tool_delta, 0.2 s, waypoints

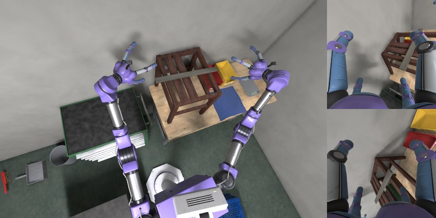R 625 820 683, -38 51 78, -35 70 -62, 195, tips 0 -110 179, 110 0 179, 0 109 179, -110 0 179. L -80 745 577, 52 32 80, 83 -41 -38, 195, tips 0 110 179, 110 0 179, 0 -110 179, -110 0 179. Camera 1355, 8 93 37, 100 -9 0

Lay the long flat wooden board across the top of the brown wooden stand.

R501502497499499500500t500500500i500500500m500501500r500500500 L500500498500500500500i500500500r500501500
